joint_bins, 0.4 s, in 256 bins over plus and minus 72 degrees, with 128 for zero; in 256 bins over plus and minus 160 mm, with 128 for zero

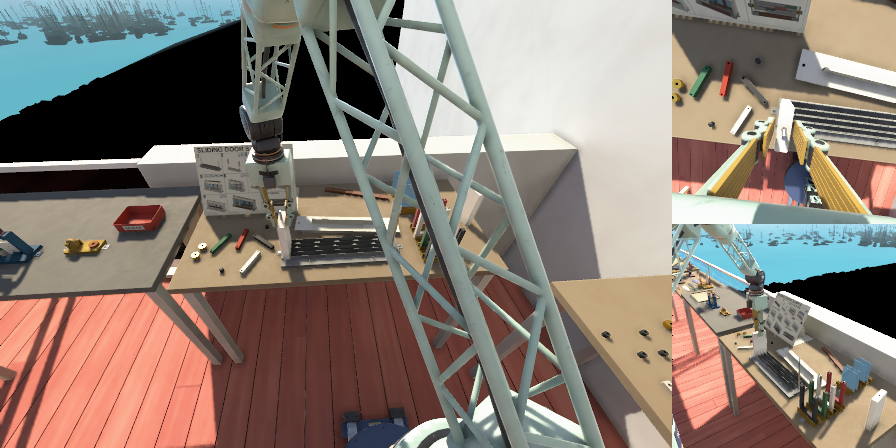R joints -27 39 101 0 40 27, 728 351 183, 0 0 -100, 0 -100 0, 38. Torso joints 149. Base. Camera 63 205 782, 72 -5 -69, -7 -100 0

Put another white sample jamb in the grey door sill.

129 121 125 128 138 127 64 128 128 128 128
